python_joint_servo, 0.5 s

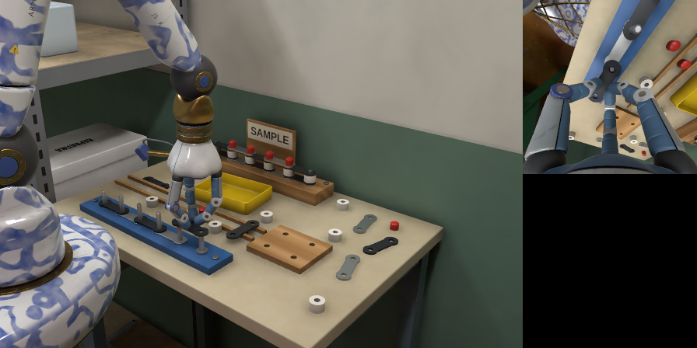R joints 11 13 -4 136 3 33 -17, 351 -72 67, -3 2 -100, 100 0 -3, 6, tips 0 -21 146, 5 3 145, -5 3 145. Torso joints 516. Base. Camera -257 -718 536, 71 58 -40, 63 -77 0
arm.servo_j([0.193, 0.225, -0.063, 2.375, 0.048, 0.580, -0.295])
arm.gripper.move(0.006)
arm.move_thumb(0.000, -0.021, 0.146)
arm.move_index(0.005, 0.003, 0.145)
arm.move_middle(-0.005, 0.003, 0.145)
torso.move(0.516)
base.move(0.000, 0.000, 0.000)

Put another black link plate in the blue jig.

arm.servo_j([0.200, 0.322, -0.056, 2.374, 0.061, 0.503, -0.306])
arm.gripper.move(0.009)
arm.move_thumb(0.000, -0.003, 0.138)
arm.move_index(-0.015, -0.009, 0.130)
arm.move_middle(0.015, -0.009, 0.129)
